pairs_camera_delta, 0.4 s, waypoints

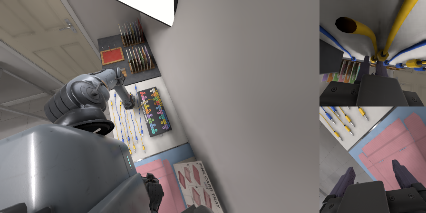R -85 434 651, -27 31 91, 95 26 20, 94. L -296 -108 1094, -17 -48 86, -98 20 -8, 19. Head 64 68. Camera 994, 0 -37 -93

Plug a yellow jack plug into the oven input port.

R: position x=+0 y=+0 z=+0 | L: position x=+0 y=-2 z=-6 rotation rx=+0.0 ry=+0.0 rz=-0.8 grip=-19
